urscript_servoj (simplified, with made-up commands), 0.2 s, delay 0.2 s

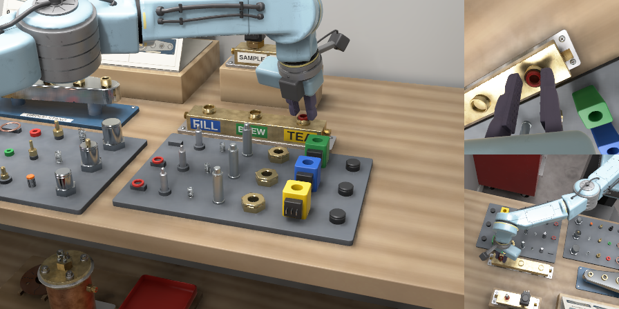R joints 24 84 -78 35 64 88 110, 673 -477 60, 31 -10 -95, -29 -96 0, 22. Torso joints 502. Camera -237 -680 496, 82 31 -49, 34 -94 -3
servoj([0.4259, 1.4693, -1.3541, 0.6118, 1.1090, 1.5306, 1.9266])
rq_move(176)
set_torso([0.502])

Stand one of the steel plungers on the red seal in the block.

servoj([0.4291, 1.4641, -1.3557, 0.6005, 1.1011, 1.5387, 1.9332])
